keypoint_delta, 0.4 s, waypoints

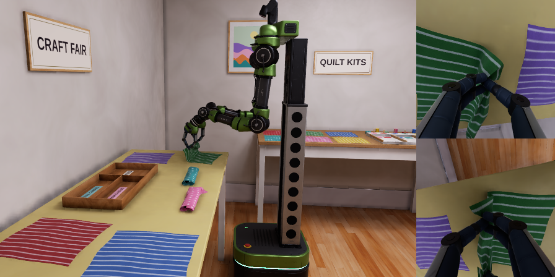R -73 430 2272, -13 99 4, 97 14 -19, 0, tips 0 -4 144, 12 4 147, -12 2 145. L -119 439 2103, -15 99 5, -98 -15 13, 0, tips 0 6 146, 12 -6 147, -12 -6 147. Base. Camera 1326, 0 18 98, 100 -1 0

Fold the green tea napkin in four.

R547478486471491509479498506t500513493i500487493m500490495 L545482485467489511474497509t500482491i500514493m500513494 B500500500
